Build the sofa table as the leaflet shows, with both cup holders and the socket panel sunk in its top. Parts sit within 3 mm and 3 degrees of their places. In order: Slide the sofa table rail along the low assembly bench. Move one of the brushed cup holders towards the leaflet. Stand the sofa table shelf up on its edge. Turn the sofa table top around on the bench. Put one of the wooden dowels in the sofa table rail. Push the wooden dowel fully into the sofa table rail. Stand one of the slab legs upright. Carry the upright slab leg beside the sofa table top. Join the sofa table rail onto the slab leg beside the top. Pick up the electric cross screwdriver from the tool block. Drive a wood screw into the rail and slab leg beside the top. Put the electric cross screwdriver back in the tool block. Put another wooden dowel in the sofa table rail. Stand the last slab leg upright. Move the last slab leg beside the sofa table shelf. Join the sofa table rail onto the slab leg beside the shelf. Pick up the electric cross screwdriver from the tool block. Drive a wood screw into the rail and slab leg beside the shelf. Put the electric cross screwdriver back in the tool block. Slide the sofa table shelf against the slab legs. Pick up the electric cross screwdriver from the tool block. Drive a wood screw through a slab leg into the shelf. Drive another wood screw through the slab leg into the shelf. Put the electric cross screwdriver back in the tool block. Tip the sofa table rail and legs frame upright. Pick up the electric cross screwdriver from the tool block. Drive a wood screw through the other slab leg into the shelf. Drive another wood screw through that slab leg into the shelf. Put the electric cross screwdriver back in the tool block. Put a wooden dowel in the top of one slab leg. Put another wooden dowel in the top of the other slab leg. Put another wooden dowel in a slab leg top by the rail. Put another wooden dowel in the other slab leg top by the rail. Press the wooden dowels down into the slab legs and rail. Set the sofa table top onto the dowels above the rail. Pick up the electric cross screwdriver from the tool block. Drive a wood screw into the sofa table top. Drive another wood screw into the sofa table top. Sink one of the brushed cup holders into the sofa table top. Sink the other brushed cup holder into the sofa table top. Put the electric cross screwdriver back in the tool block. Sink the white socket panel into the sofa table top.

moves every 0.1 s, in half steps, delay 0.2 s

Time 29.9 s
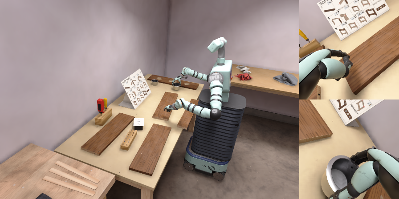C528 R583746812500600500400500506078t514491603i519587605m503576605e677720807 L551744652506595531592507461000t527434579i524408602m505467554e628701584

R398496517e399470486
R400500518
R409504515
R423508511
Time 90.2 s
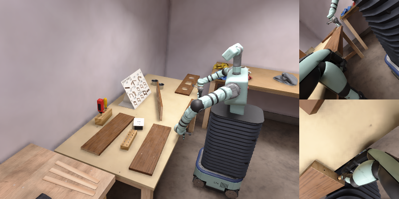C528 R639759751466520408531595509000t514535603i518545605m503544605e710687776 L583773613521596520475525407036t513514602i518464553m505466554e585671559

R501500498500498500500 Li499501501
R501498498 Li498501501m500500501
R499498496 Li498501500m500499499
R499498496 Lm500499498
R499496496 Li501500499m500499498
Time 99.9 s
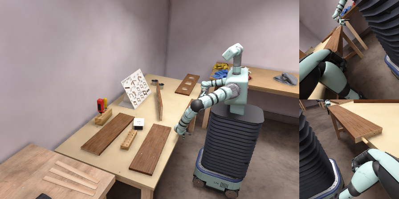C528 R661766752546566440413522456036t513486602i517535554m504534554e722705763 L583773613521596520474525407036t513514602i517464553m505466553e585671560

R487504506506478527500
R483504507505476529500
R481506506503476528500
R480504508505478529500
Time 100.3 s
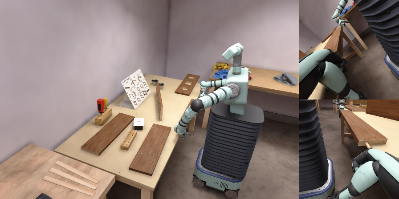C528 R659768754540578451419505442036t513486602i517535554m504534554e720708761 L583773613521596520474525407036t513514602i517464553m505466553e585671560

R480504508505478529500
R482504509505478529500
R482504509505480529500
R485504508505482525500
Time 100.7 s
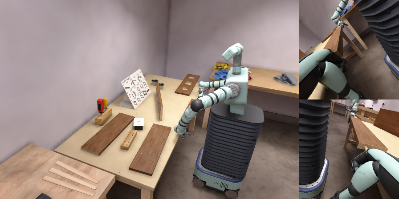C528 R654770756529587460431490428036t513486602i517535554m504534554e716712760 L583773613521596520474525407036t513514602i517464553m505466553e585671560

R486502504505484518500
R492502504504490514500
R495500503503494509500
hold
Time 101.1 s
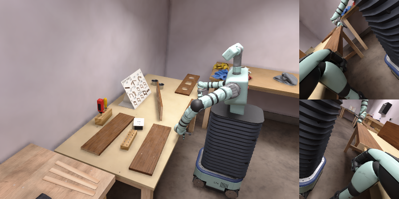C528 R650772758518592466444481419036t513486602i517535554m504534554e712714758 L583773613521596520474525407036t513514602i517464553m505466553e585671560

hold
hold
R498498493 L502498501
R493496483499500502500 L503498503
R490496478 L504496506i500500501m500500501
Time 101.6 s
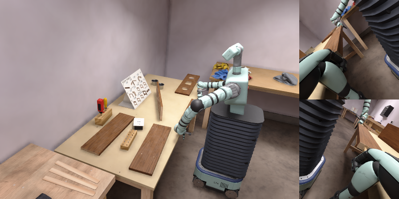C528 R649772758516593467446481418036t513486602i517535554m504534554e712715758 L583773613521596520474525407036t513514602i517464553m505466553e585671560

R491498476 L504496506i500501501
R494498481 L504498506m500501501
R494498486 L503498505i500501501m500501501
R494498486 L503498505i500500501
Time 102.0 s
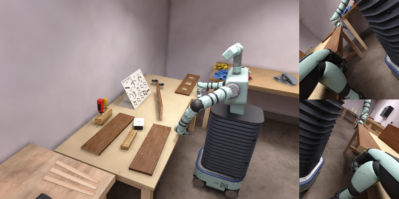C528 R647772754516593467446480418036t513486602i517535554m504534554e712716757 L583773613521596520475525407036t513514602i517465553m505466554e585671560

R495498484m501500502 L504498506i500499500m500499501
R493498483m501501503 Li500498500m500498501
R493498483m501502505 L504498508i500497500m500497501
R494498481m500503505 Li500497501m500496501
